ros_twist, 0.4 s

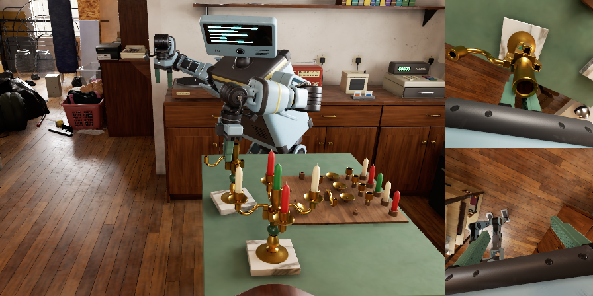R 320 -388 234, 0 0 -100, 0 -100 0, 110. L 590 454 180, 8 -2 -100, 37 93 1, 12. Base. Camera 1362 1376 702, -58 -72 -38, -78 63 1

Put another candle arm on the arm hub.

right_twist: {linear: {x: 0.000, y: 0.000, z: 0.000}, angular: {x: 0.00, y: 0.00, z: 0.00}}
right_gripper: {position: 0.110}
left_twist: {linear: {x: 0.001, y: 0.001, z: -0.012}, angular: {x: 0.00, y: 0.00, z: 0.00}}
left_gripper: {position: 0.000}
cmd_vel: {linear: {x: 0.000, y: 0.000}, angular: {z: 0.000}}
